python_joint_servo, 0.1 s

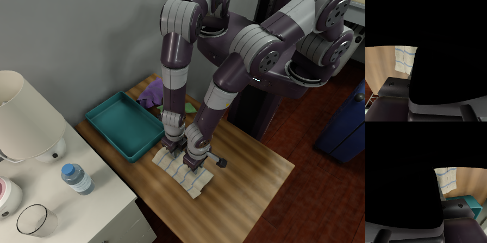R joints -23 63 12 93 -1 11 -67, 423 -40 33, 0 0 -100, 100 1 0, 26. L joints -19 39 62 57 0 22 -71, 421 63 33, -1 0 -100, -100 0 1, 23. Torso joints 815. Base. Camera 706 275 790, -43 -42 -80, -68 73 -2
right.servo_j([-0.394, 1.104, 0.216, 1.627, -0.022, 0.196, -1.162])
right.gripper.move(0.026)
left.servo_j([-0.335, 0.689, 1.082, 0.990, 0.005, 0.388, -1.242])
left.gripper.move(0.023)
torso.move(0.815)
base.move(0.000, 0.000, 0.000)

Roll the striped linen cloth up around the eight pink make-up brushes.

right.servo_j([-0.399, 1.099, 0.225, 1.639, -0.023, 0.180, -1.156])
left.servo_j([-0.338, 0.676, 1.095, 1.004, 0.007, 0.375, -1.240])
left.gripper.move(0.026)
